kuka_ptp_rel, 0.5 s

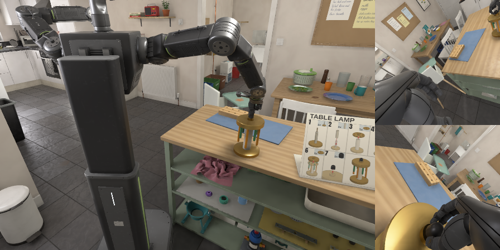R joints 64 128 -116 93 -12 20 99, 131 -655 1041, -1 0 -100, 95 -30 -1, 19, tips 12 23 105, 20 54 106, 6 55 105, -8 34 50, -18 33 45. L joints 129 50 -113 106 124 -55 -13, 480 123 1332, -1 -2 -100, -46 89 -1, 37, tips 12 -14 105, 19 -64 105, 5 -64 105, -8 -34 55, -18 -33 50. Torso joints 901. Base. Camera -842 -379 1476, 89 4 -45, 4 -100 -1

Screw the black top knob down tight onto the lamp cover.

R: PTP_REL {A1 -25.04, A2 -5.45, A3 15.23, A4 14.45, A5 33.69, A6 -41.48, A7 25.28}
R: GRIP(4.5)
R: SET_ring({ring_x 0.1, ring_y 0.9, ring_z -1.7})
R: SET_little({little_x -0.3, little_y 0.9, little_z -1.8})
L: PTP_REL {A1 0.13, A2 0.02, A3 0.08, A4 -0.03, A5 0.09, A6 -0.16, A7 0.02}
L: GRIP(37.2)
SET_torso({t1 -1.2})
